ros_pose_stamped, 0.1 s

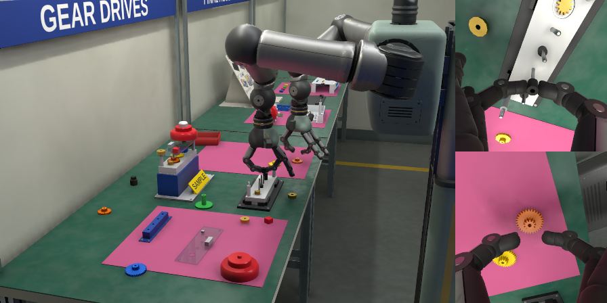R 364 -314 36, 0 0 -100, -95 31 0, 24, tips 0 -22 129, 23 103 129, 0 20 131, -23 100 131. L 424 -17 67, -3 0 -100, 95 31 -3, 8, tips 0 15 129, 23 -82 143, 0 -11 131, -23 -82 143. Base. Camera 115 1469 642, 26 -91 -32, -96 -27 -1
right_pose: {position: {x: 0.3636, y: -0.3145, z: 0.0358}, orientation: {x: -0.586, y: 0.810, z: 0.001, w: 0.000}}
right_gripper: {position: 0.0238}
right_thumb: {thumb_x: 0.0000, thumb_y: -0.0217, thumb_z: 0.1293}
right_index: {index_x: 0.0230, index_y: 0.1026, index_z: 0.1292}
right_middle: {middle_x: 0.0000, middle_y: 0.0198, middle_z: 0.1310}
right_ring: {ring_x: -0.0230, ring_y: 0.1005, ring_z: 0.1311}
left_pose: {position: {x: 0.4241, y: -0.0168, z: 0.0669}, orientation: {x: -0.587, y: -0.809, z: 0.007, w: 0.014}}
left_gripper: {position: 0.0083}
left_thumb: {thumb_x: 0.0000, thumb_y: 0.0155, thumb_z: 0.1287}
left_index: {index_x: 0.0230, index_y: -0.0822, index_z: 0.1430}
left_middle: {middle_x: 0.0000, middle_y: -0.0105, middle_z: 0.1307}
left_ring: {ring_x: -0.0230, ring_y: -0.0820, ring_z: 0.1429}
base: {forward: 0.0000, left: 0.0000, turn_left: 0.000}

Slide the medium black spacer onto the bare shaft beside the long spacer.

right_gripper: {position: 0.0241}
right_thumb: {thumb_x: 0.0000, thumb_y: -0.0212, thumb_z: 0.1286}
right_index: {index_x: 0.0230, index_y: 0.1020, index_z: 0.1295}
right_middle: {middle_x: 0.0000, middle_y: 0.0199, middle_z: 0.1309}
right_ring: {ring_x: -0.0230, ring_y: 0.1032, ring_z: 0.1284}
left_pose: {position: {x: 0.4240, y: -0.0169, z: 0.0670}, orientation: {x: -0.588, y: -0.809, z: 0.008, w: 0.014}}
left_gripper: {position: 0.0000}
left_thumb: {thumb_x: 0.0000, thumb_y: 0.0129, thumb_z: 0.1275}
left_index: {index_x: 0.0230, index_y: -0.0818, index_z: 0.1432}
left_middle: {middle_x: 0.0000, middle_y: -0.0057, middle_z: 0.1284}
left_ring: {ring_x: -0.0230, ring_y: -0.0821, ring_z: 0.1428}
